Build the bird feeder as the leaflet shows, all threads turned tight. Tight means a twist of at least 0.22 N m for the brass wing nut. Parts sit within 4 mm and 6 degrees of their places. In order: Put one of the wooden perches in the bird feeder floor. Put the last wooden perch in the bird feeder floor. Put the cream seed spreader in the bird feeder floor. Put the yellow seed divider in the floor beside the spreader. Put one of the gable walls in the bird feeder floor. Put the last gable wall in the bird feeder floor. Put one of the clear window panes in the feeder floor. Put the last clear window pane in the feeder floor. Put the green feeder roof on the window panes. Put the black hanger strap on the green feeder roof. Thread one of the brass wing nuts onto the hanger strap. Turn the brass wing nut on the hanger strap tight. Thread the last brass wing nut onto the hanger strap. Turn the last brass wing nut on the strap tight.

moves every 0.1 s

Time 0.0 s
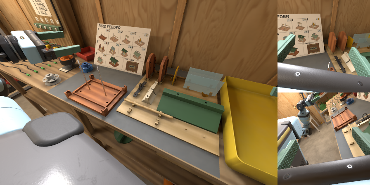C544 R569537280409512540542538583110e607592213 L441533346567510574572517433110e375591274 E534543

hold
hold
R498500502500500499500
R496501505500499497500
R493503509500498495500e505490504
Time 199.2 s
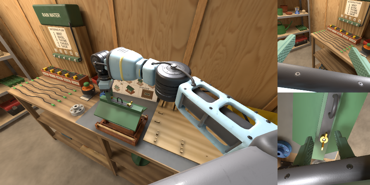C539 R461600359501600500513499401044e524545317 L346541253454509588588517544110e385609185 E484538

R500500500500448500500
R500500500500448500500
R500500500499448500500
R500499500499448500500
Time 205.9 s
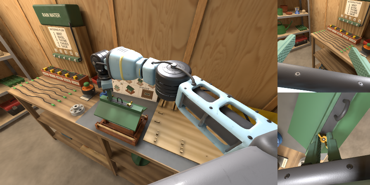C539 R461600359501600500528499404014e524544317 L346541254454509588588517544110e385609185 E484538

R500500500500548500530
R500500500500530500500
R500500500500511500500
hold
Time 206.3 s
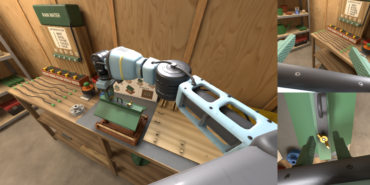C539 R461600359501600499473500404043e524544317 L346541254454509588588517544110e385609185 E484538

hold
hold
R500500500500496500500
R500500500500477500500
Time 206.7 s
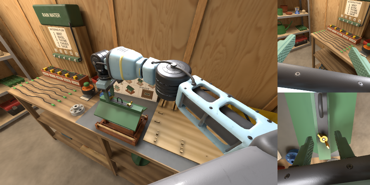C539 R461600359501600499479500402044e524544317 L346541254454509588588517544110e385609185 E484538

R500500500500457500500
R500500500500448500500
R500500500500446500500
R500500500499446500500
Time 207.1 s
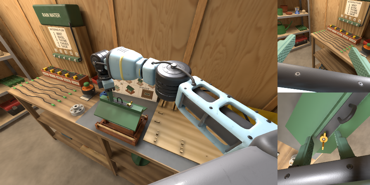C539 R461600359501600499553499415044e524544317 L346541254454509588588517544110e385609185 E484538

R500500500499446500500
R500500500500446500500
R500500500500446500500
R500500500500446500500
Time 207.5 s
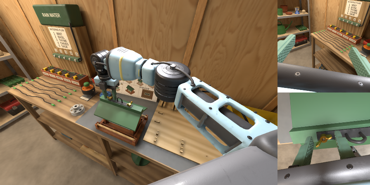C539 R461600359502600499598498480044e524545316 L346541254454509588588517544110e385609185 E484538

R500500500500446501500
R500500500500446501500
R500500501500446500500
R500499500500446500500
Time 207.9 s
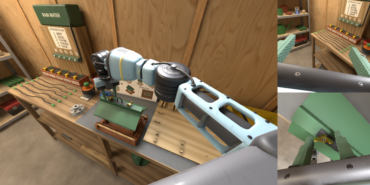C539 R461600359501600500587499549044e524545317 L346541254454509588588517544110e385609185 E484538

R500499500499446500500
R500500500499445500500
R500501500500446501500
R500500500500446501500
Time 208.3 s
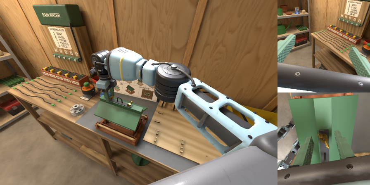C539 R461600359501600499524500597044e524545317 L346541254454509588588517544110e386609185 E484538

R500500500500449500500
R499500500500468500500
hold
hold
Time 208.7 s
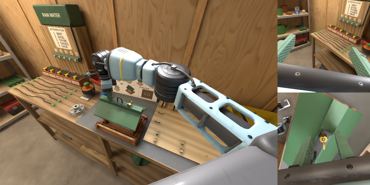C539 R461600359501600500476501597044e524546317 L346541254454509588588517544110e385609185 E484538

R501500500500500500460
R501500500500500500460
R500500500500500500460
R499500500500500500471
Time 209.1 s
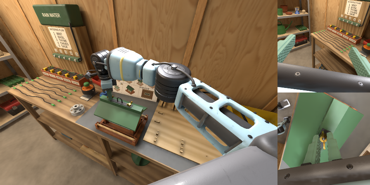C539 R461600359501600499476501597014e524546317 L346541254454509588588517544110e385609185 E484538

hold
hold
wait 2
R500500500500523500500
R500500500500546500500
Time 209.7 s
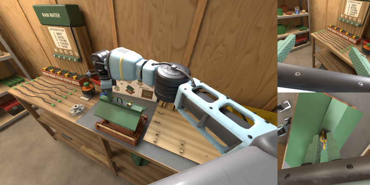C539 R461600359501600499489501599014e524546317 L346541254454509588588517544110e385609185 E484538

R500500500500553500500
R499500500500554500500
R499500501500554499500
R500500501500554499500
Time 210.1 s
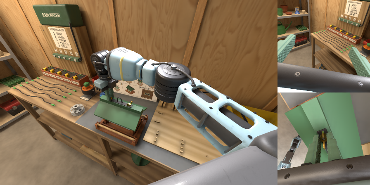C539 R461600359501600499556500583014e524545316 L346541254454509588588517544110e385609185 E484538

R500500501501555500500
R500500501501555500500
R500500501501554499500
R500500501501554499500
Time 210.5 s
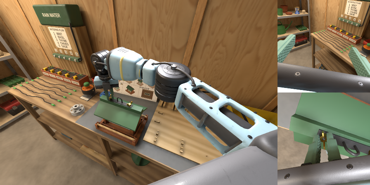C539 R461600359501600499600499506014e524545317 L346541254454509588588517544110e385609185 E484538

R500500501501555499500
R500500501500555500500
R500500501500555500500
R500500501500554499500
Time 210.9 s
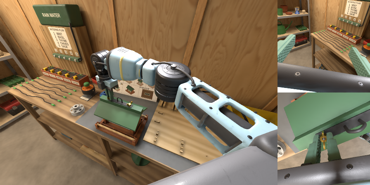C539 R461600359501600499579499439014e524545317 L346541254454509588588517544110e385609185 E484538

R500500501500554499500
R500500501501555499500
R500500500501555500500
R500500500501550500530
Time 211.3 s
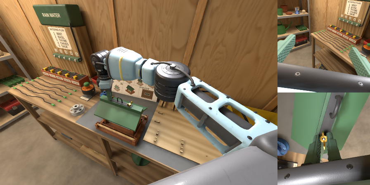C539 R461600359501600499500499400014e524545317 L346541254454509588588517544110e385609185 E484538

R500500500500532500500
hold
hold
R500501500500496500500
